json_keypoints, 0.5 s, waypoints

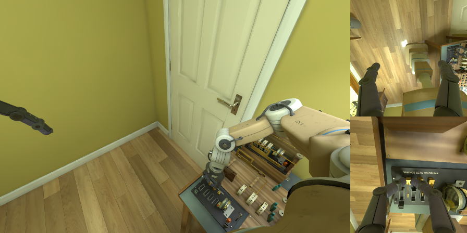R 284 -360 27, 0 0 -100, -99 -17 0, 6, tips 0 -12 146, 0 10 146. L 400 160 530, 0 0 -100, 0 -100 0, 126, tips 0 75 146, 0 -74 147. Base. Head -30 40. Camera 89 -44 738, 66 -38 -65, -50 -87 0
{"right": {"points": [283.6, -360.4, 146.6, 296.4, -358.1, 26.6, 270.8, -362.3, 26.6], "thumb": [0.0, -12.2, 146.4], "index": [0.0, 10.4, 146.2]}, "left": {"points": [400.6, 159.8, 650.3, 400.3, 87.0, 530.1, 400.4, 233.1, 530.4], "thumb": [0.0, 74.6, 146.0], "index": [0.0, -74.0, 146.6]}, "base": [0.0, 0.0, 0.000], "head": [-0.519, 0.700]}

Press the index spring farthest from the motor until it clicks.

{"right": {"points": [283.5, -360.6, 143.7, 293.3, -358.7, 23.7, 273.5, -362.0, 23.7], "thumb": [0.0, 5.7, 137.9], "index": [0.0, -15.9, 132.0]}, "left": {"points": [400.7, 159.6, 650.1, 400.4, 86.9, 529.9, 400.5, 233.0, 530.3]}, "base": [0.0, -0.1, -0.001], "head": [-0.518, 0.700]}
